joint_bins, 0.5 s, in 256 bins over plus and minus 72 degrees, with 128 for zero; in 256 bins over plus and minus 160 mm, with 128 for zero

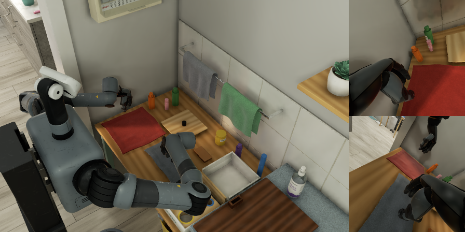R joints 59 40 -78 101 80 -42 -22, 486 55 54, 0 0 -100, 2 100 0, 44, tips 17 17 124, 26 77 125, 6 77 125, -15 77 121. L joints -15 62 -7 128 25 -79 77, 454 403 119, -2 -9 -100, -75 -66 8, 30, tips 17 -24 124, 26 -70 125, 6 -71 125, -15 -70 121. Torso joints 662. Base. Camera -88 -843 1354, 40 59 -70, 83 -56 0

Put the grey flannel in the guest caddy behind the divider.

124 122 126 118 129 131 119 117 128 128 128 128 128 128 128 128 128 128 128 128 128 128 128 128 128 128 128 80 128 128 128 128 128 128 128 128 128 128 128 128 128 128 128 128
